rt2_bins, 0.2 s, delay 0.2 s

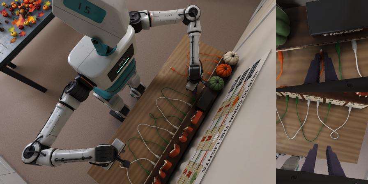R 370 -371 231, 6 0 -100, 0 -100 0, 26. L 528 220 38, 25 -1 -97, -1 -100 0, 12. Base. Camera 493 -247 1123, -25 22 -94, 82 57 -9

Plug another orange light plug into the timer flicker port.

0 128 128 128 128 128 128 204 131 128 129 128 127 128 254 128 128 128
